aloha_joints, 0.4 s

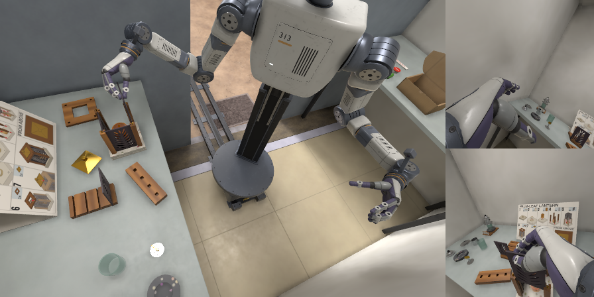R joints -10 18 60 125 65 -79 25, 395 -476 281, 57 51 -64, 75 -64 16, 0, tips 16 39 124, 21 54 126, 4 53 125, -13 51 122, -27 52 109. L joints -23 14 44 113 116 -62 -13, 384 360 256, 43 -88 -19, -85 -34 -40, 96, tips 15 12 123, 21 -106 124, 4 -106 125, -13 -107 122, -28 -104 102. Torso joints 788. Base. Camera 783 -21 855, -52 -10 -85, -38 92 12
[-0.409, 0.252, 0.771, 1.969, 2.017, -1.090, -0.232, 1.00, 0.015, 0.012, 0.123, 0.021, -0.106, 0.124, 0.004, -0.106, 0.125, -0.013, -0.107, 0.122, -0.028, -0.104, 0.102, -0.183, 0.315, 1.039, 2.188, 1.132, -1.370, 0.430, 0.00, 0.016, 0.039, 0.124, 0.021, 0.054, 0.126, 0.004, 0.053, 0.125, -0.013, 0.051, 0.122, -0.027, 0.052, 0.109, 0.788, 0.000, 0.000, 0.000]

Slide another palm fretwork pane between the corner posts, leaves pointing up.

[-0.410, 0.252, 0.771, 1.972, 2.017, -1.089, -0.230, 1.00, 0.015, 0.012, 0.123, 0.021, -0.106, 0.124, 0.004, -0.106, 0.125, -0.013, -0.107, 0.122, -0.028, -0.104, 0.102, -0.272, 0.210, 0.966, 2.072, 1.152, -1.184, 0.233, 0.00, 0.016, 0.049, 0.121, 0.020, 0.048, 0.123, 0.004, 0.051, 0.124, -0.012, 0.049, 0.121, -0.027, 0.052, 0.109, 0.787, 0.000, 0.000, 0.000]
